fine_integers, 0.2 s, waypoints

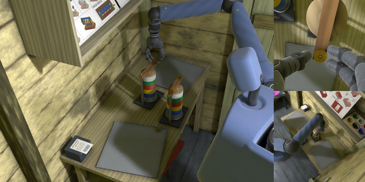R 842 -285 293, 0 0 -100, 95 31 0, 30, tips 0 -27 177, 15 25 178, -15 26 178. Base. Camera -272 932 1432, 56 -52 -65, -71 -70 -5
84171,-28506,29324,18503,25367,-15,2977,0,-2678,17678,1517,2544,17817,-1517,2554,17846,0,0,0

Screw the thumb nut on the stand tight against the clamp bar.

84217,-28676,29255,12954,28615,-2,2989,0,-2690,17675,1517,2592,17812,-1517,2652,17839,-3,-2,2
